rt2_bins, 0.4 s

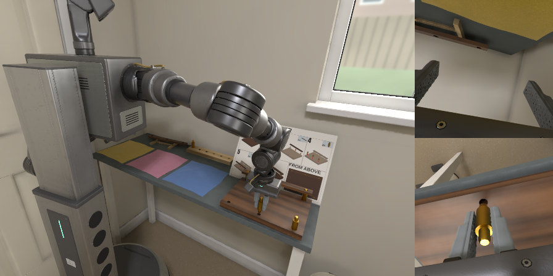R 106 -660 68, 12 -2 -99, 20 98 0, 18. L 424 186 115, 85 -15 -50, 14 99 -6, 110. Base. Camera -560 -684 576, 88 31 -37, 35 -94 3

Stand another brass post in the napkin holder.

0 128 128 126 128 128 128 254 128 128 128 128 128 128 0 128 128 128
